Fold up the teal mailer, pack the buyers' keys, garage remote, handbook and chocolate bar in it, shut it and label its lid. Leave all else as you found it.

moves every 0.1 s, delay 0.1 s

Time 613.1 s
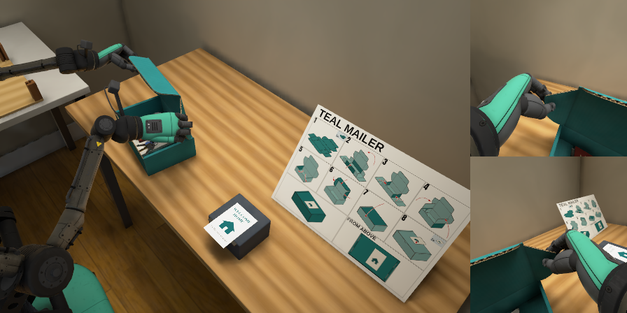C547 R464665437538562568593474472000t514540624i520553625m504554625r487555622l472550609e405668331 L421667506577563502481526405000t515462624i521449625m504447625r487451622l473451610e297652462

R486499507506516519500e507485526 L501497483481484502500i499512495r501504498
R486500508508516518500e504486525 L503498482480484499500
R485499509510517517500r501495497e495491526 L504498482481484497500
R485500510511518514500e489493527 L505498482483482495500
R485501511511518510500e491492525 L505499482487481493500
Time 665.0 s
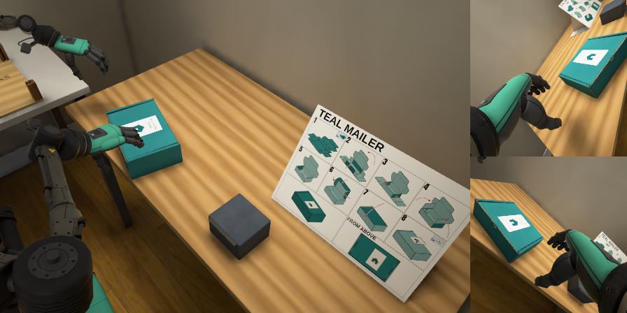C547 R427668409516597521560474576081t515499624i521594626m504595626r487595622l472596606e439619302 L382671505526597501403526499073t515497624i521409625m504409625r488409621l473408608e273614471

hold
hold
hold
hold
hold
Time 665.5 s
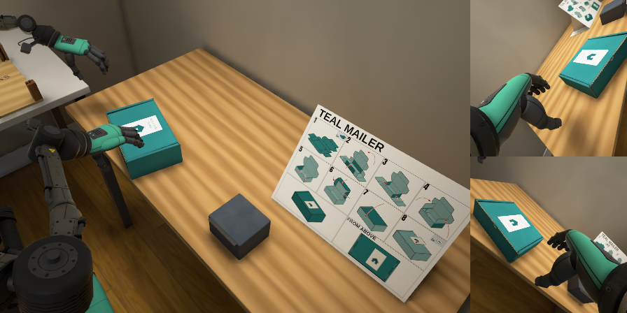C547 R427668409516597521560474576081t515499624i521594626m504595626r487595622l472596606e439619302 L382672505526597501403526499073t515497624i521409625m504409625r488409621l473408608e273614471

done
